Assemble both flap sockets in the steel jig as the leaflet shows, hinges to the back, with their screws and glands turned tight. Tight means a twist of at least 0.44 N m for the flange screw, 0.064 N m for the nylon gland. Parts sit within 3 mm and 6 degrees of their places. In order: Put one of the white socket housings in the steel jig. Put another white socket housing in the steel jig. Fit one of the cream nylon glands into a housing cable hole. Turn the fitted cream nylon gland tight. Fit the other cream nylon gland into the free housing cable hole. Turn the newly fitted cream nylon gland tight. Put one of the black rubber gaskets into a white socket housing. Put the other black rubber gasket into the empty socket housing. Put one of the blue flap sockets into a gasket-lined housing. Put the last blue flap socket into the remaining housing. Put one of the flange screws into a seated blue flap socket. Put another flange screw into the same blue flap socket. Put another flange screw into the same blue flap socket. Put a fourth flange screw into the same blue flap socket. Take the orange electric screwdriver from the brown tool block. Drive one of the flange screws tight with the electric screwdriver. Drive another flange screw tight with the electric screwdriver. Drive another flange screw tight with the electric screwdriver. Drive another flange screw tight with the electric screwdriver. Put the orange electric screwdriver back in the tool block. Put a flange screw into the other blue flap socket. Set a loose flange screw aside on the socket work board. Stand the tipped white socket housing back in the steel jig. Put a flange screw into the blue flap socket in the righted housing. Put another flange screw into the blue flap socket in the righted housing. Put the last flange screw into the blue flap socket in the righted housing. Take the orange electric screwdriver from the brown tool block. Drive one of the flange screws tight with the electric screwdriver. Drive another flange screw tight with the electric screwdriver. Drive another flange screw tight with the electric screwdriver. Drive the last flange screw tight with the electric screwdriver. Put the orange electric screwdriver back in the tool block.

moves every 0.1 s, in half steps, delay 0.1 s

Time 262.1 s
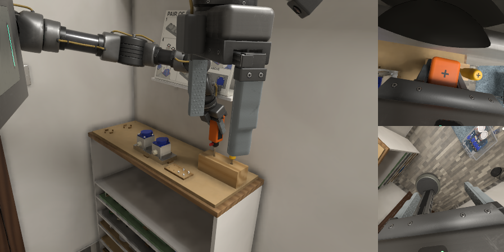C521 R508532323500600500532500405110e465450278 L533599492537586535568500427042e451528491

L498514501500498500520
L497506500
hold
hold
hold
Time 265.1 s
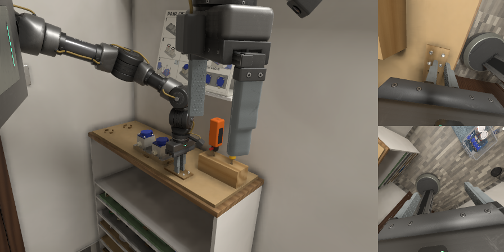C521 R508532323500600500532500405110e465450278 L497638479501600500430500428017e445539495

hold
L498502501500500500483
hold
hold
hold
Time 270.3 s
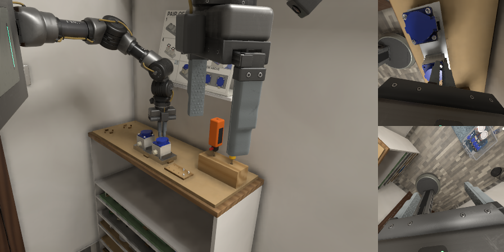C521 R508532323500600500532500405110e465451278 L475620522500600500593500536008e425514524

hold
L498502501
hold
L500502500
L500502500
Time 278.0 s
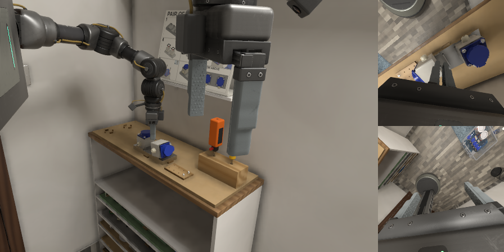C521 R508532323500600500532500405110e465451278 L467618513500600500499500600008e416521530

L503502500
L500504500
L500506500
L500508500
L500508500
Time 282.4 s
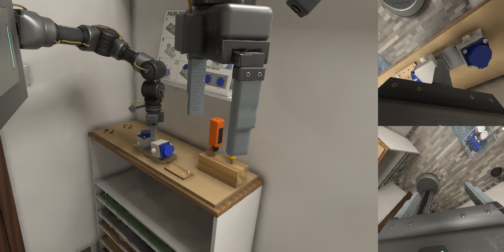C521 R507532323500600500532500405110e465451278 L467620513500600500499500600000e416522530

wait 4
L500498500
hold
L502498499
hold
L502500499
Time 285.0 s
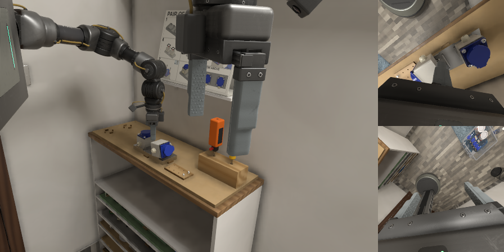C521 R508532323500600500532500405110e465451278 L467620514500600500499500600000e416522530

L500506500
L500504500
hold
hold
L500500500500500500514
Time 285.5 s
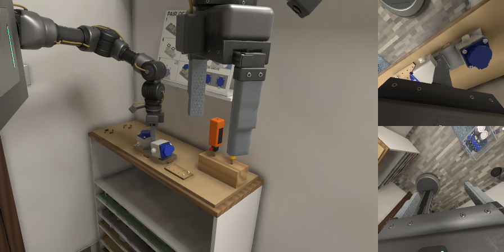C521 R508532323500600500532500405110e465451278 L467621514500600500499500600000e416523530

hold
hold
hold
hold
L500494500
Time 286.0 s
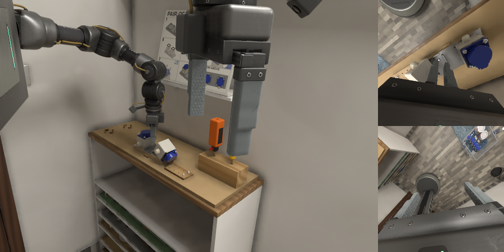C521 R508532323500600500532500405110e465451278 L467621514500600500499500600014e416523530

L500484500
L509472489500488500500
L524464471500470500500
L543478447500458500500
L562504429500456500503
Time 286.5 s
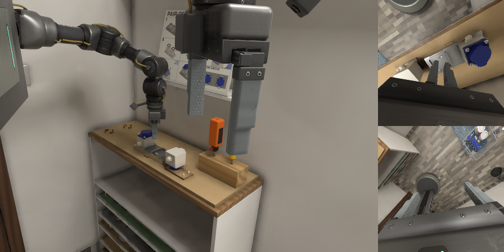C521 R507532323500600500532500405110e465451278 L470616510500600500487500599014e417521529

L573530416500458500500
L578538413500462500500
L576540414500466500500
L575538415499466498500
L574544414500462497500
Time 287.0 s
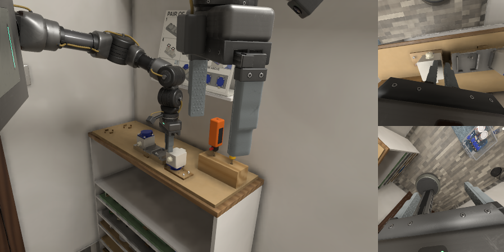C521 R508532323500600500532500405110e465451278 L487622491500600500455500590017e435527514

L570562416500458500500
L557582432500460503500
L514508510501498502500 B500500500
L513506508
L512508506500500500500
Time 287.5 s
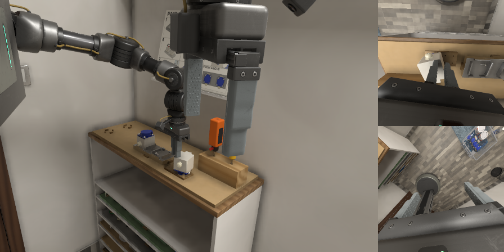C521 R507532323500600500532500405110e465451278 L494621482501600500443501582016e442529504

hold
hold
L505510504
L506508505
L503506505502500499497
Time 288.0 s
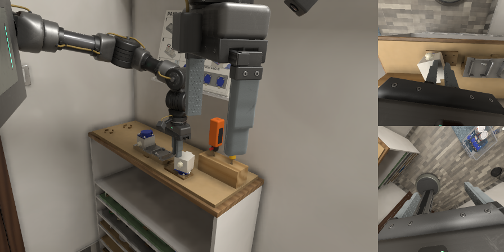C521 R507532323500600500532500405110e465451278 L494622482500600499443501582017e443530504

L503504505
L501502504
L500502503
hold
L500500503
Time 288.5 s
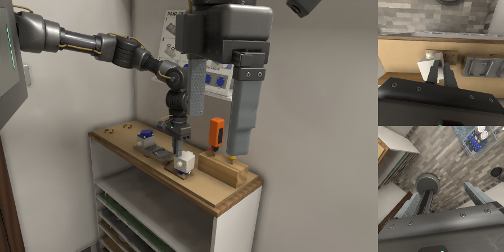C521 R507532323500600500532500405110e465451279 L494621482501600500443500582014e442529505

hold
L500498503
L500496503
L498494501
L498490501
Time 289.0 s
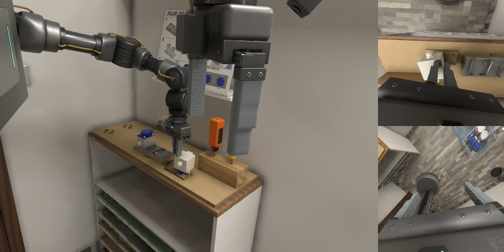C521 R508532323500600500532500405110e465451279 L494621483501600500443500582014e442529505

L497488502
L496486505
L493484507e495482511
L486480512e493472517
L478478521e482470527
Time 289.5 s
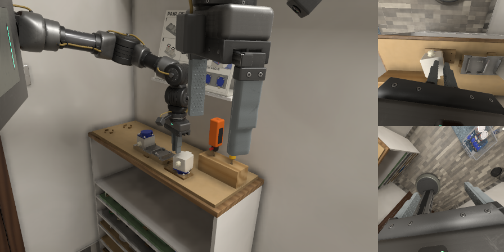C521 R508532323500600500532500405110e465451279 L493618484501600500443500582014e441527506

L468482528
L463488531
L464496528
L472500522
L482500513
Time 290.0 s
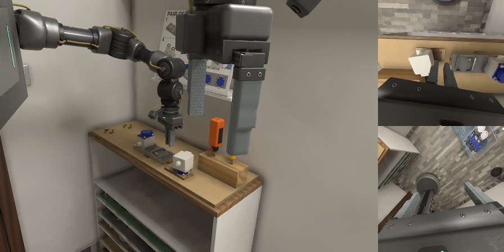C521 R507532323500600500532500405110e465451278 L485614490501600500443500582014e435522514

hold
hold
L500500500
hold
hold
hold
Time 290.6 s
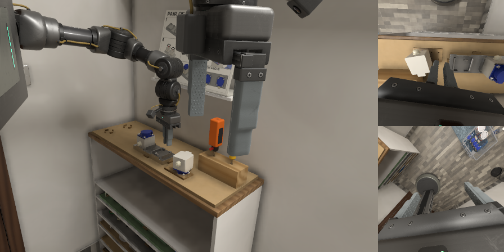C521 R508532323500600500532500405110e465451278 L484614491501600500443500582014e433522516

hold
L498502501
hold
hold
hold
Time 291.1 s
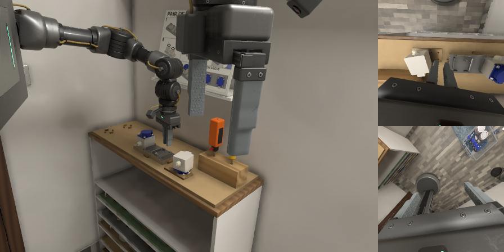C521 R508532323500600500532500405110e465451279 L484615491501600500443500582014e433523516

L487506516500492500508
L474516536500482500500
L463534558500476500500
L460550568500474500500
L459560573500472500500
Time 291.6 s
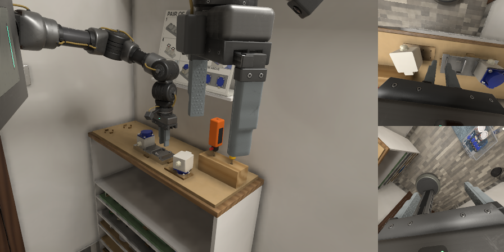C521 R508532323500600500532500405110e465451278 L479619499501600500434500575022e429524520

L462560571500470500500
L472554554500474500500
L483546532500480500500
L492528513500488500500
hold
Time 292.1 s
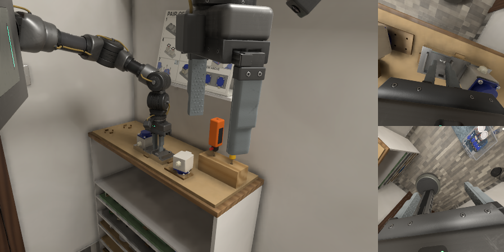C521 R508532323500600500532500405110e465451278 L472633512500600500420500560022e420533525

hold
hold
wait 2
L502500499
L502502499500502500500
L500506497500504500500
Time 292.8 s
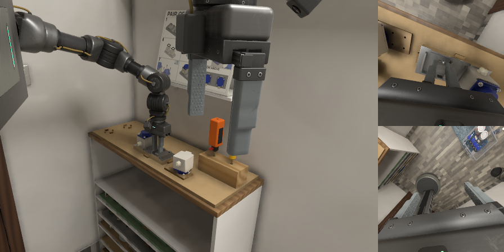C521 R508532323500600500532500405110e465451278 L472633512500600500420500559022e420533525

L499508498
L500508500
L498506501
L498508501
L498508501
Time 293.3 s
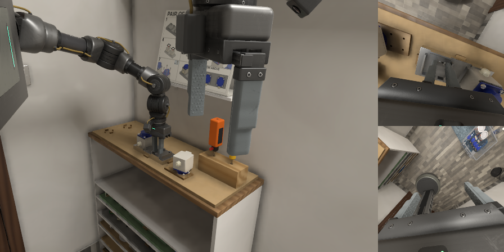C521 R508532323500600500532500405110e465451279 L472635512500600500421500561022e421534524

L498510501
L498508501
L500508500
L500498500
hold
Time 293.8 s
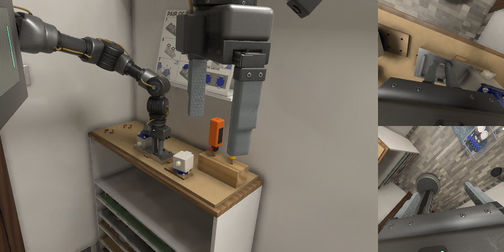C521 R508532323500600500532500405110e465451278 L472636512500600500421500561022e421535523

hold
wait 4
L501502502
hold
L500504500
hold
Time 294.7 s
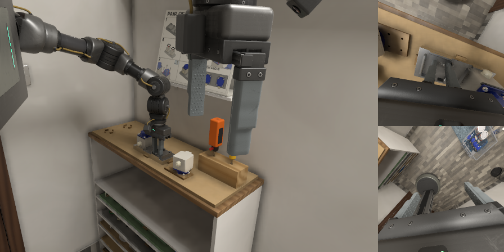C521 R508532323500600500532500405110e465451278 L472636512500600500421500561022e421535524

L500504500
hold
L500502500
hold
hold
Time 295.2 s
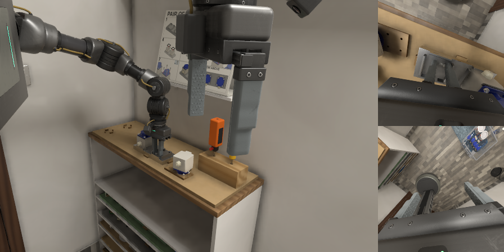C521 R508532323500600500532500405110e465451278 L472637512500600500421500561022e421535523

hold
hold
hold
L500502500500500500496
hold
L498500501500500500496
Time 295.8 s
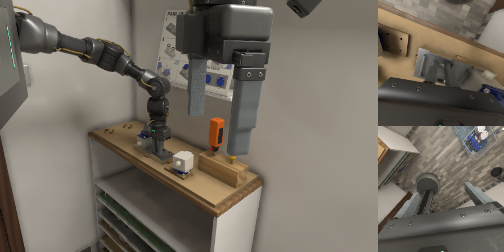C521 R508532323500600500532500405110e465451278 L472637512500600500421500561018e421536523

L499500498500500500496
L500500500500500500496
L500500500
L500500500500500500496
hold
L500498500500500500505
L500494500
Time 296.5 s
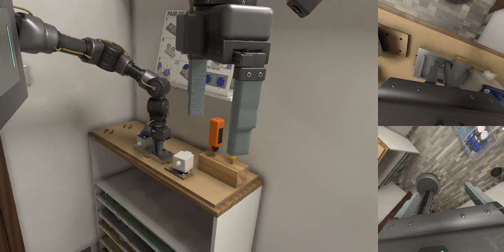C521 R508532323500600500532500405110e465451278 L472637512500600500421500561016e421536523

L500486500
L502478499
L502474499
L500482497
L499492498
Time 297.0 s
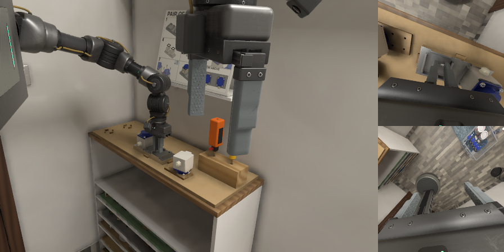C521 R508532323500600500532500405110e465451278 L472633512500600500421500561016e421533524

hold
hold
hold
L500472500500496497500
L497440502504490495500
L491404509506484491500
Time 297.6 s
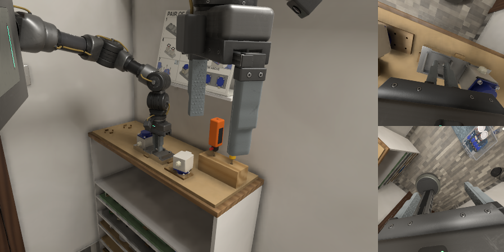C521 R508532323500600500532500405110e465451278 L472629512501600501420501559016e420533525

L476394517506476488500
L447416535508466484500
L416452555507458485500
L398482567500458493500
L393492574493460500500
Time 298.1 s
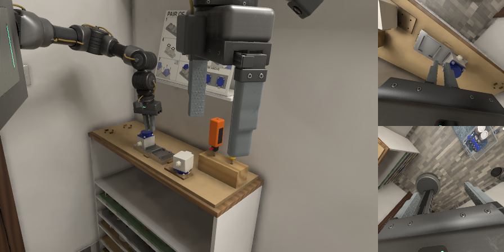C521 R508532323500600500532500405110e465451279 L461611520511599508408507537016e404523536

L395496577487462506500e404484527
L400498581486462512500e413480520
L414502590486462512500
L426514596489460513500
L451546586493462507500
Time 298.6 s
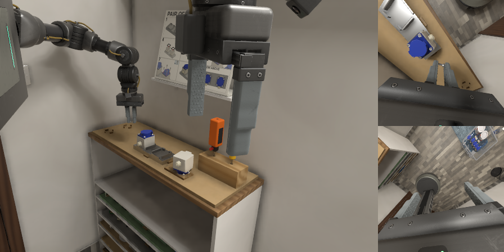C521 R508532323500600500532500405110e465451278 L436611542502600500400502502016e379519543

L471582570498468504500
L487610544501480502500
L496616522503492500500
L500602507
L501578502
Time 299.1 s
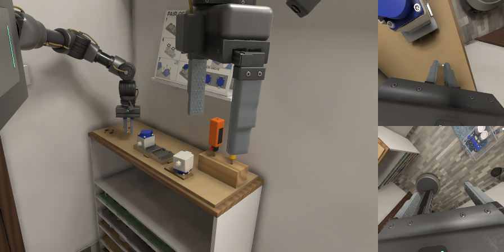C521 R508532323500600500532500405110e465451278 L432632553500600499401499486016e382528541

L499544498
L499518498
L500502500
hold
hold
hold
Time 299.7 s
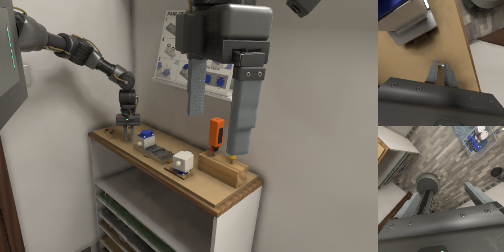C521 R508532323500600500532500405110e465451279 L432640553500600500401500487016e385533540

hold
L500500497
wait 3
L500502500
L500506500
L500508500
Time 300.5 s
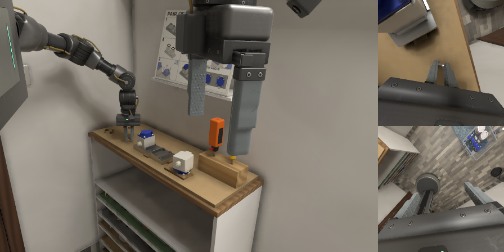C521 R508532323500600500532500405110e465451279 L432640553500600500401500487016e385534540

L500506500
L500504500
L502504499
hold
hold
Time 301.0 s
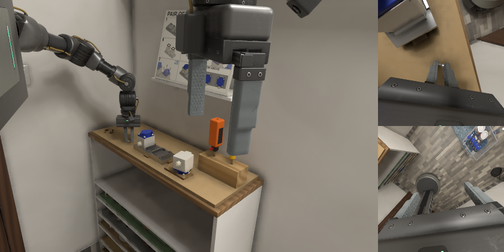C521 R508532323500600500532500405110e465451279 L432642553500600500401500487016e386535539

hold
L500500500500500500510
hold
hold
hold
hold
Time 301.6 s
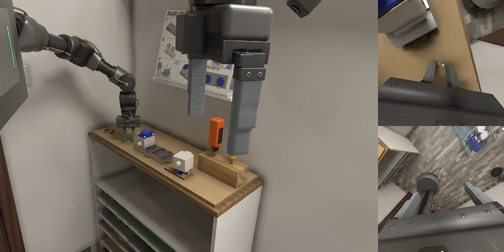C521 R508532323500600500532500405110e465451279 L433642553500600500401500487026e386535539

hold
L500498500
L500494500
L500486500
L500480500
L504474499503502498500
L532456504516510481500e472468512
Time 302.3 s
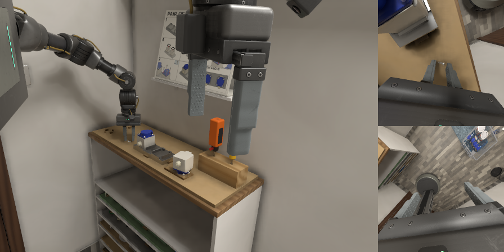C521 R508532323500600500532500405110e465451279 L433639553500600500401500487026e385533540

L569434507529518465500
L595414506543524453500
L605408499551526451500
L611406490559526451500
L613410479564522455500
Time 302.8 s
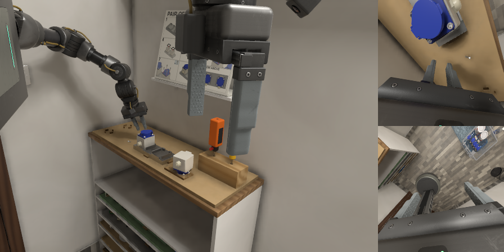C521 R507532323500600500532500405110e465451279 L451622553533591526405532508026e376526542

L612418465567516463500
L609428447565512471540
L604448426559506483540
L597466412553502492540
L589488398543502502538
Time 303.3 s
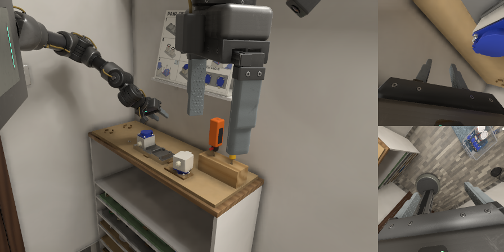C521 R507532323500600500532500405110e465451279 L477605541557557559418542538051e385531540

L580506392534502510500
L570522384526502516500
L560532381519502521500
L548542378515504524500
L541548375510504525500
